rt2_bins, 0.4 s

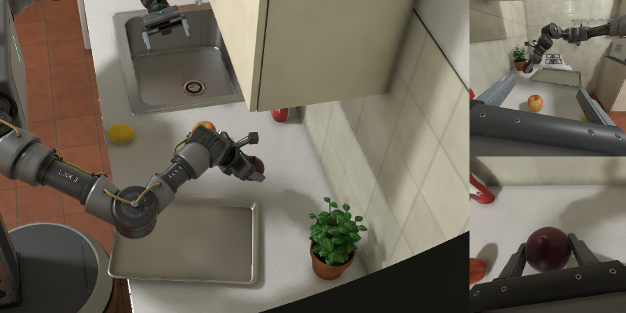R 708 -270 119, 61 20 -77, 30 -95 0, 72. L 555 148 245, 3 -100 -7, -97 -1 -24, 110. Camera 323 -1359 1510, 19 62 -76, 97 -24 5

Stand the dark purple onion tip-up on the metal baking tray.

0 89 70 103 128 127 114 106 128 128 128 128 128 128 0
